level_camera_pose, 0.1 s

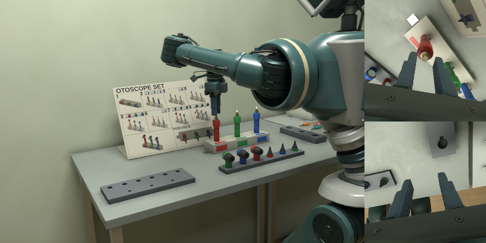R 505 295 1283, 1 100 0, 89 -1 45, 40. L 118 287 1270, 0 100 0, 43 0 90, 26. Base. Camera 1248, -1 24 97, 100 5 0
R626574571501600500589499545040 L530572568500600500543500590026 B500500500

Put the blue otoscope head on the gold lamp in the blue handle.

L532568563500600500549499587044
